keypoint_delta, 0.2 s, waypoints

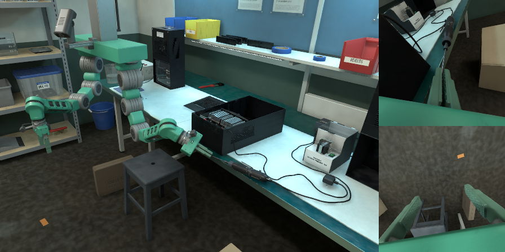R -781 770 1299, 0 100 0, -69 0 72, 104. L 113 675 1068, 85 43 -29, -51 58 -64, 4. Base. Camera 1454, 0 44 90, 100 -1 0

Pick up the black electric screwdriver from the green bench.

R500500500 L485500513491511490510488516 B500500500
